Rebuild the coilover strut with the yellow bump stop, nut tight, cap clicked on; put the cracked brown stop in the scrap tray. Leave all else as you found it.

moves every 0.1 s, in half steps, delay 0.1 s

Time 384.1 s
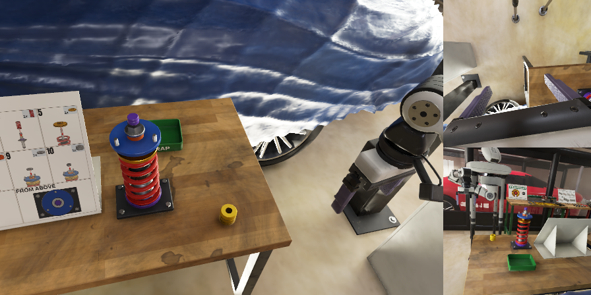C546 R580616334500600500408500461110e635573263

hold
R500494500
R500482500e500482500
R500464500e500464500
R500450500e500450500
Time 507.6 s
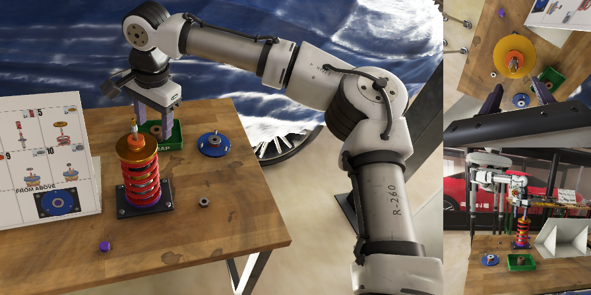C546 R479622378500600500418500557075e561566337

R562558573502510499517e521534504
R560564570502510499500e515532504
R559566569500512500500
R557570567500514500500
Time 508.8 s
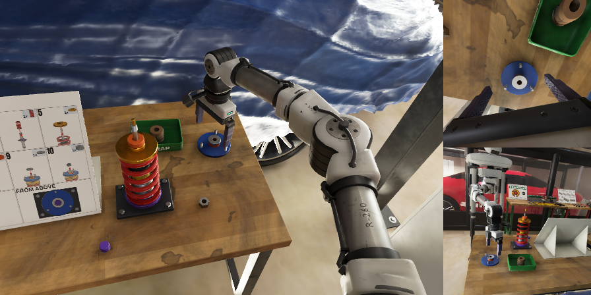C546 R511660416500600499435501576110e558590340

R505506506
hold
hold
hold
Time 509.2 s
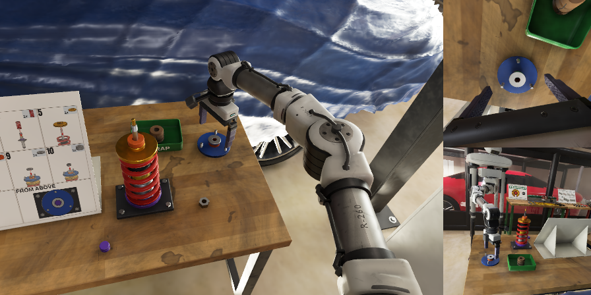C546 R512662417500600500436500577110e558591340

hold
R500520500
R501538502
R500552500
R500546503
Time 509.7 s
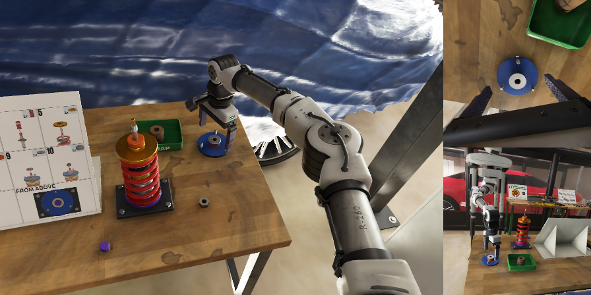C546 R512666417500600500436500577110e557594340

R500540500
R500528500
R500516500
hold
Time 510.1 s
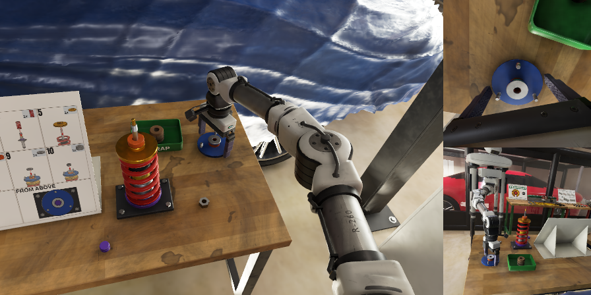C546 R512674417500600500436500577110e555598340

R500500500
R500500500500500500476
hold
hold
hold
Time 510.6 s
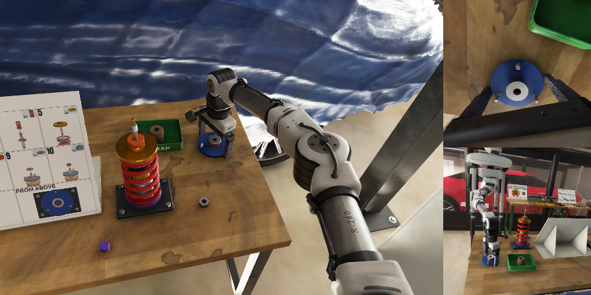C546 R512674418500600500436500577106e555598340

hold
hold
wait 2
R500486500
R500470500
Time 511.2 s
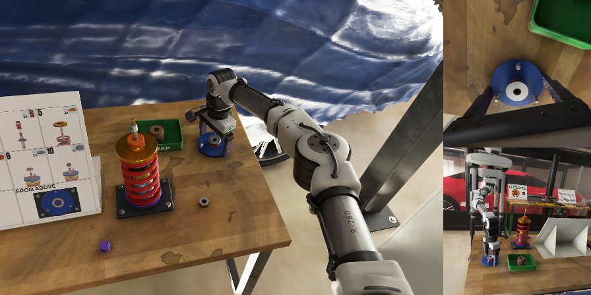C546 R512674417500600499436500577100e555598340

R500442500501498502500e517464502
R500420497501494502500e520450503
R498400494500492500500
R492390489500490500500
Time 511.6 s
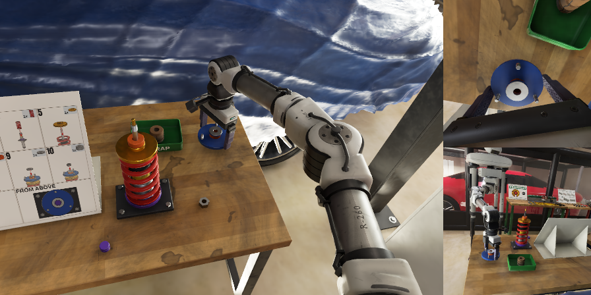C546 R512659417499600500433500574100e559589340

R488390484500490500500
R484388482500490500500e509442496
R479390476500490500500e504438495
R474392469499490498500e500436490
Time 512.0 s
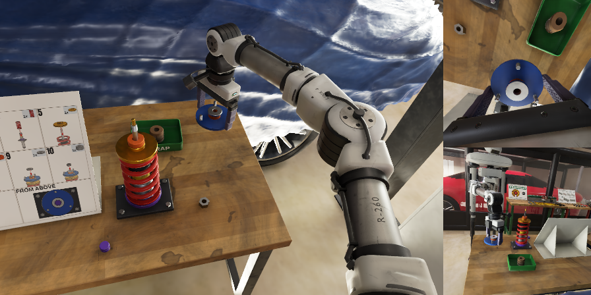C546 R509638414500600500428499570100e561578339

R466396461500488500500
R461402454500488500500
R455410446500488500500
R450418440499490498500
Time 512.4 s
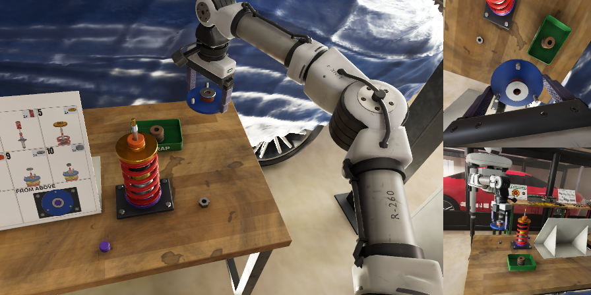C546 R501618405500600501423499564100e562567337

R443428433500490500500e493458490
R437436429498490501500e489458488
R435446423498490501500e489462488
R430456420500490500500e483468490
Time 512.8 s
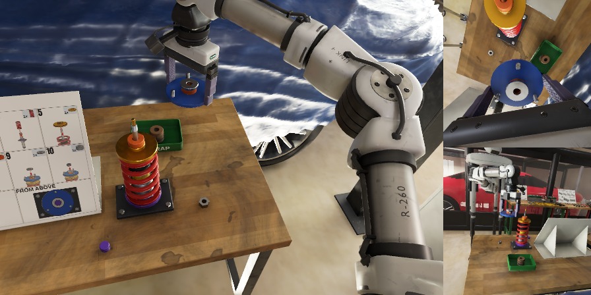C546 R489605391500600500419500558100e560559335

R428466417500492500500e480474493
R428474417499492498500e475482494
R430480420498492501500e472484496
R437488425498492501500e472486496
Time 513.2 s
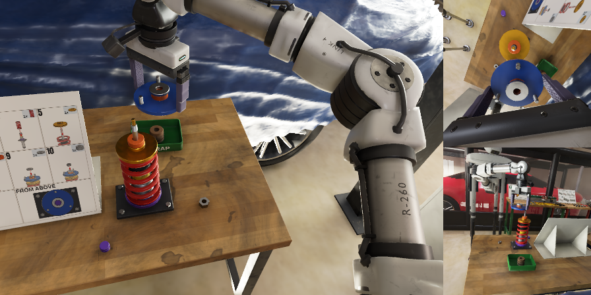C546 R475600374500600500415500553100e556555333

R450492440
R463496458500496500500
R482498479
hold
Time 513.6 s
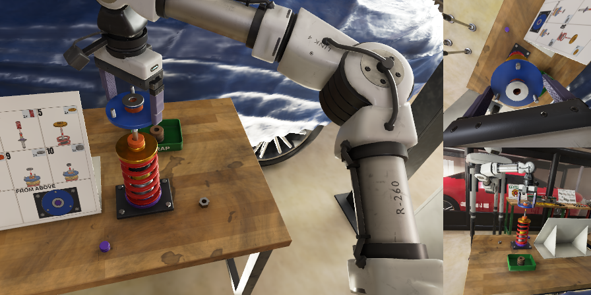C546 R467599365500600500414500551100e552554333

R500498500
hold
hold
R500512500
R503528500
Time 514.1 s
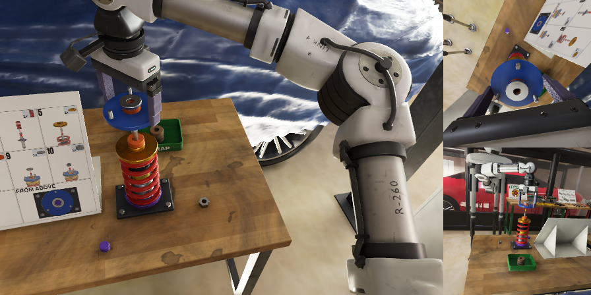C546 R467599365500600500414499551100e552554333

R503536500
R502534499
R499532498
R500530500e502508503
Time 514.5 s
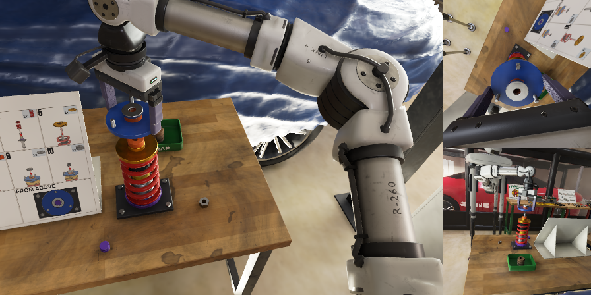C546 R467606365500600500414500551100e553558335

R500526500e501504502
R500524500
R499526498
R502526499
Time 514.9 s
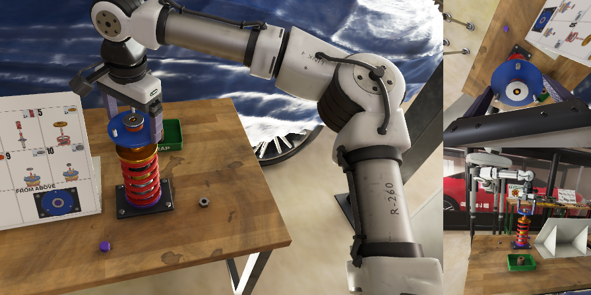C546 R467612365500600500414499551100e554559335

R502524499
R500520500
R500512500
hold
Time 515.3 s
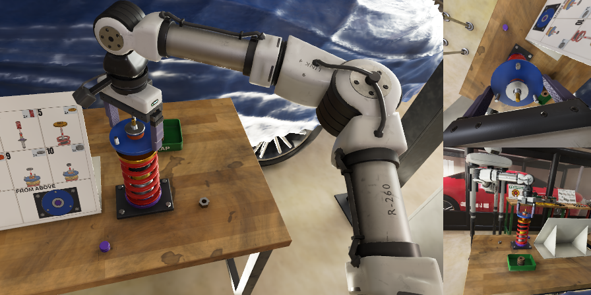C546 R467617365500600500414499551100e554562336

hold
R500502500500500500510
R500502500500500500509
hold
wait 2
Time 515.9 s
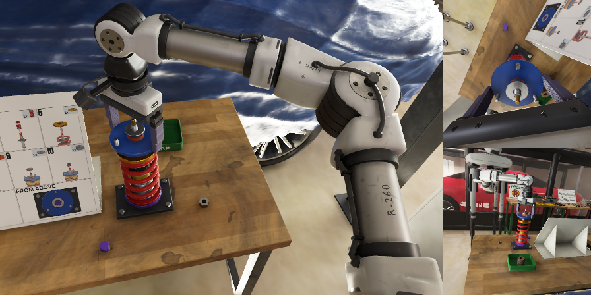C546 R467617365500600500414499551104e554562336

R500500500
R500488500
R500470500
R507452500500498500500e503472490
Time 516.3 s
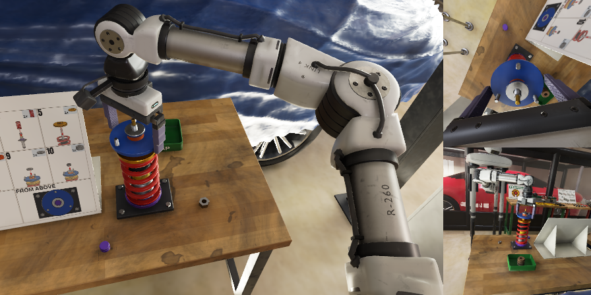C546 R467616365500600500414500551109e554561336

R522440499500492500500
R543430501500478500491
R564424499500458500500
R579426499500442500482
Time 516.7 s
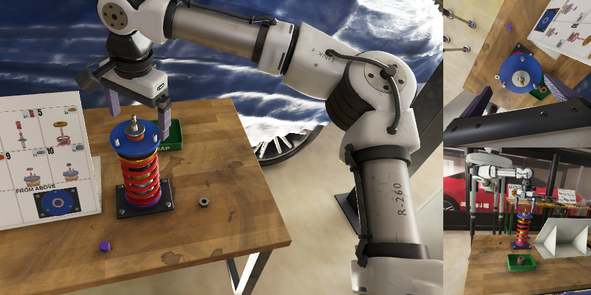C546 R473604365499600500409499542109e560555333

R588436497502434499500e570480480
R586460498502432499488e570492483
R579490499499434498500e568510487
R569526499499436498493e561530495
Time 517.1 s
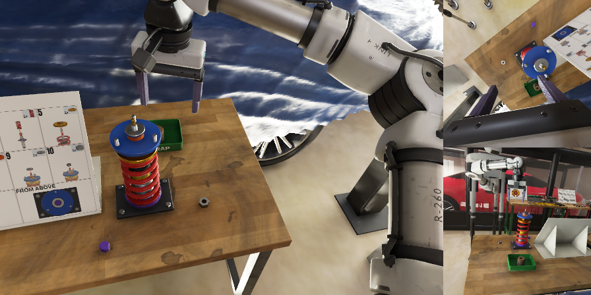C546 R490593364499600501400499498083e574554330

R556552498499438498500
R543566498500436500491
R530566500500434500500
R522568499502432499500e525544504
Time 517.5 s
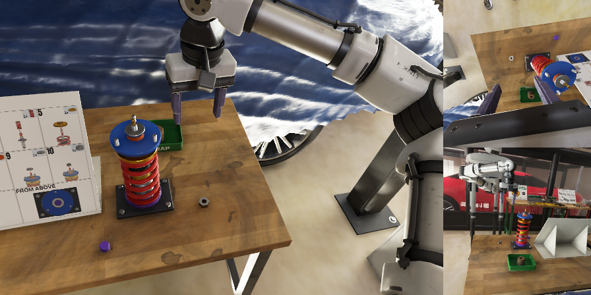C546 R500603364499600500410499455067e584564330

R517572500502432499500e522546503
R517580500500430500492e524552502
R514586499500430500500e520556503
R512594499500430500500e518556501
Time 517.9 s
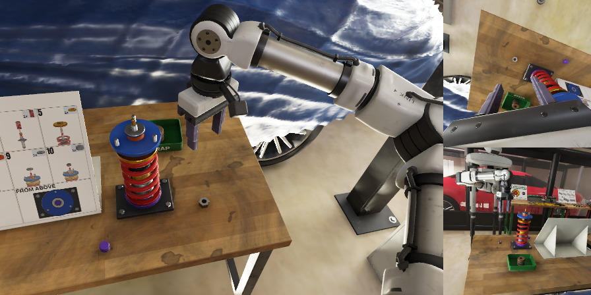C546 R504618364500600500441500419059e589574331

R509600498500430500500e516558501
R507610500500432500491e513562500
R507616500502432499500e512566499
R504614499503436500500
